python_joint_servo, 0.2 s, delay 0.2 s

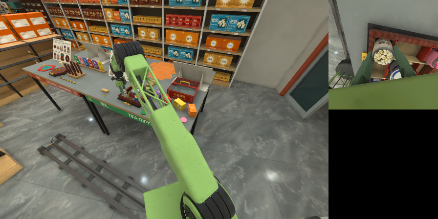R joints -16 58 65 0 57 -53, 1043 278 70, 0 0 -100, 93 -36 0, 51. Torso joints 619. Base. Head -16 43. Camera 19 172 746, 70 -20 -69, -28 -96 0
arm.servo_j([-0.276, 1.014, 1.137, -0.003, 0.988, -0.926])
arm.gripper.move(0.051)
torso.move(0.619)
base.move(0.000, 0.000, 0.000)
head.move(-0.280, 0.757)

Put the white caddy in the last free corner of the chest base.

arm.servo_j([-0.276, 1.021, 1.142, -0.003, 0.976, -0.926])
arm.gripper.move(0.045)
